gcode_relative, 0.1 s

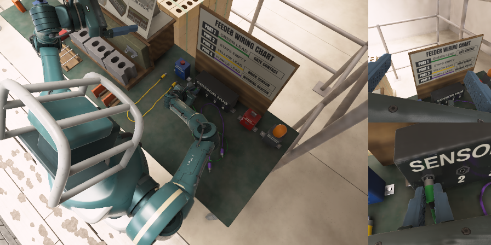R 582 101 56, 83 -1 -56, -1 -100 0, 14. L 385 227 594, 91 -35 -23, -40 -87 -27, 110. Base. Camera 76 -274 1071, 30 27 -92, 67 -74 0

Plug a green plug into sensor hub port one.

T1 G91 G1 X0.0 Y0.0 Z0.0 A0.0 B0.0 C0.0 S0.1
